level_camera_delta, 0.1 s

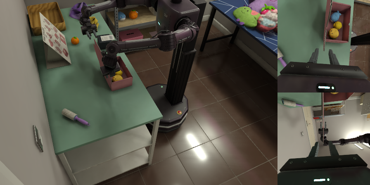R -290 940 1355, 41 3 -91, 91 0 41, 34. L -142 999 1028, -8 92 39, 91 -9 41, 34. Base. Camera 2015, 3 75 66, 100 -4 0

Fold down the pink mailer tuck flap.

R498497492500500490500 L501500499500500500500 B500500500
